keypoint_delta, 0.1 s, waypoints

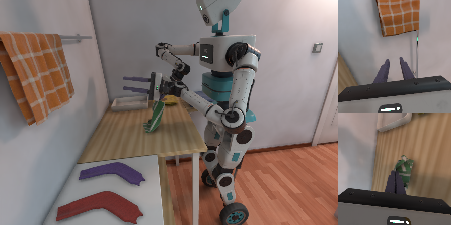R -97 368 1059, -66 74 10, 75 66 9, 3. L -219 194 829, -98 -17 1, 17 -98 3, 37. Base. Camera 1322, -2 40 92, 100 6 0

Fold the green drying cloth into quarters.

R513511500498498499491493498 L500499501500501499501501500 B500500500
